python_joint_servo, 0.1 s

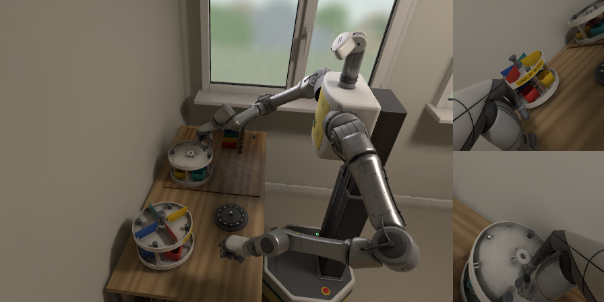R joints 39 35 -52 109 19 -86 67, 648 -135 195, -1 0 -100, 100 -6 -1, 5, tips 16 36 134, 17 66 136, 7 48 68, -11 46 60. L joints -27 73 -13 121 26 -19 36, 440 477 149, 20 -5 -98, -94 27 -21, 12, tips 16 -31 122, 18 -72 124, 7 -47 80, -11 -43 71. Torso joints 808. Base. Camera 394 1145 1129, 9 -80 -59, -99 -12 2
right.servo_j([0.689, 0.610, -0.905, 1.902, 0.338, -1.508, 1.176])
right.gripper.move(0.005)
right.move_thumb(0.016, 0.036, 0.134)
right.move_index(0.017, 0.066, 0.136)
right.move_middle(0.007, 0.048, 0.068)
right.move_ring(-0.011, 0.046, 0.060)
left.servo_j([-0.469, 1.283, -0.227, 2.103, 0.457, -0.336, 0.630])
left.gripper.move(0.012)
left.move_thumb(0.016, -0.031, 0.122)
left.move_index(0.018, -0.072, 0.124)
left.move_middle(0.007, -0.047, 0.080)
left.move_ring(-0.011, -0.043, 0.071)
torso.move(0.808)
base.move(0.000, 0.000, 0.000)

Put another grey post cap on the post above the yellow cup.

right.servo_j([0.772, 0.504, -0.934, 1.750, 0.334, -1.470, 1.155])
right.gripper.move(0.000)
right.move_thumb(0.017, 0.047, 0.131)
right.move_index(0.018, 0.056, 0.132)
right.move_ring(-0.011, 0.045, 0.061)
left.servo_j([-0.469, 1.283, -0.227, 2.103, 0.457, -0.335, 0.630])
left.move_thumb(0.016, -0.030, 0.122)
left.move_middle(0.006, -0.048, 0.080)
